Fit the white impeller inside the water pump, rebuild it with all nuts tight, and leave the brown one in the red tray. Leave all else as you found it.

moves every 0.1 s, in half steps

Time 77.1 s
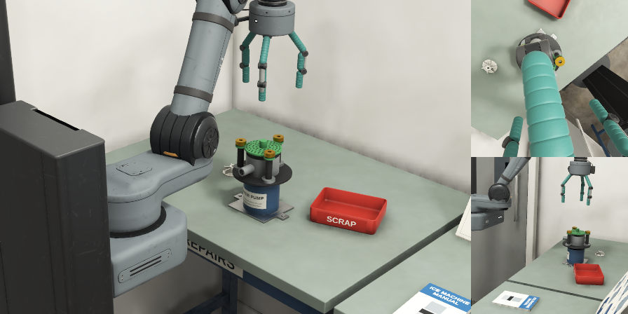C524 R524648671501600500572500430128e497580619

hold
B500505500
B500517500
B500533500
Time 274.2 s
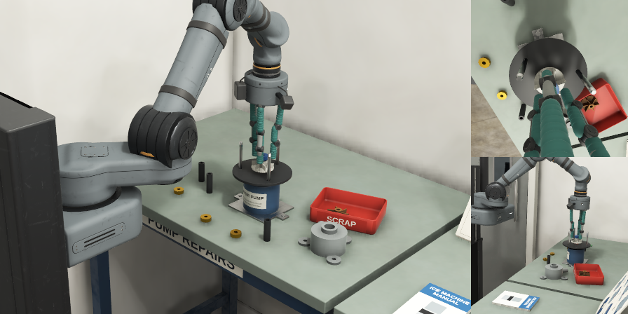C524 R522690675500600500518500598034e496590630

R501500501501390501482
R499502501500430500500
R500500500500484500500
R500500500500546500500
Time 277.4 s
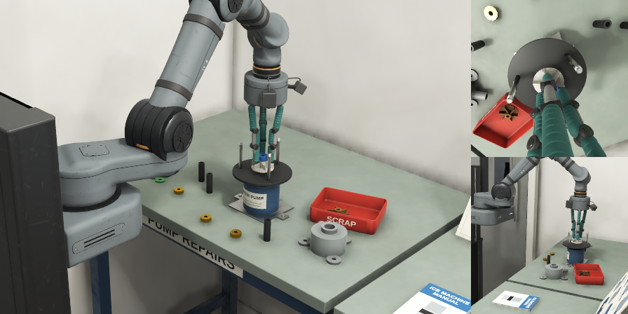C524 R522690676500600500410500543023e494587633

R500500500500498500511
R500500500500490500500
R499500499499450501500
R499500499499406501500
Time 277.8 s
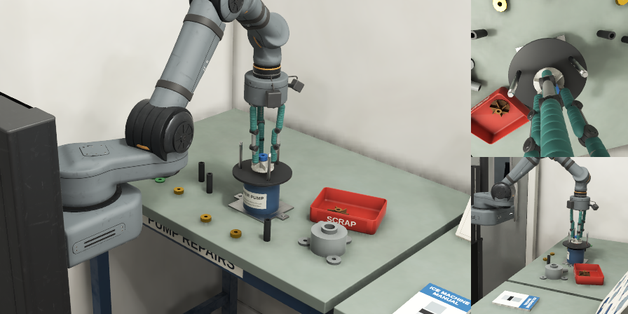C524 R522690676500600500402500518035e494587633

R500500500500386500500
R500500500500380500500
R500500500501380501500
R500500500501382501500
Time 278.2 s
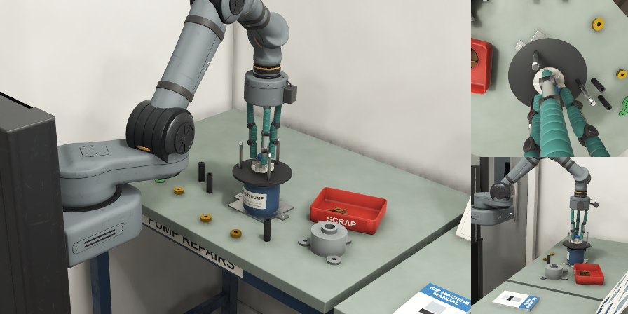C524 R522690676500600500424500435035e495588633

R500500500501380501500
R500500500500382500500
R499500501501380499500
R500500500501382501500
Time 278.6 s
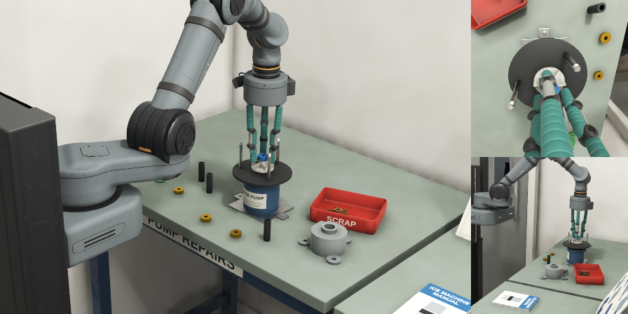C524 R522690676501600500505500400035e495588632

R500500500501382501500
R500500500501382501500
R500500500500382500500
R500500500500382500500
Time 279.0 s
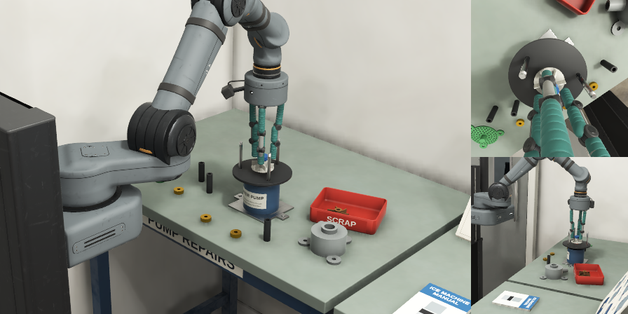C524 R522690676500600500581500441035e495589631

R500500500500382500500
R500500500500380500500e502508491
R500500500501380501500
R501500499501382501500
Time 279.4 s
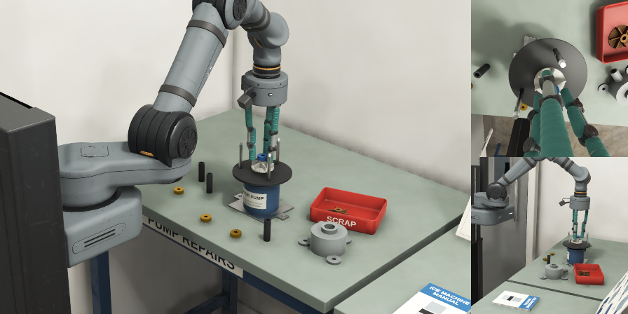C524 R522690676500600500597500526035e496590630

R500500500500382500500
R500500500500380500500
R500500500500382500500
R501500499500388500500
